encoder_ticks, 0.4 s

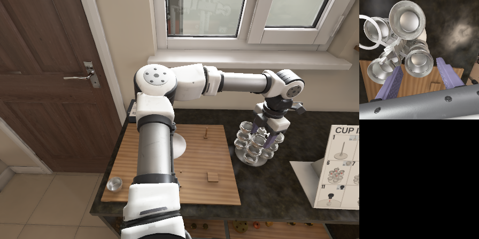R joints 3 107 96 96 74 82 -9, 573 -415 164, 1 0 -100, -100 -3 -1, 64. Torso joints 643. Base. Head -15 43. Camera 250 -22 640, 71 -19 -68, -26 -97 0
2085,3264,3140,3139,2890,2986,1948,64,643,0,0,2048,1876,2537

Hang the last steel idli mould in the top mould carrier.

1953,3284,3109,3263,2882,2977,1954,64,643,0,0,2048,1876,2537
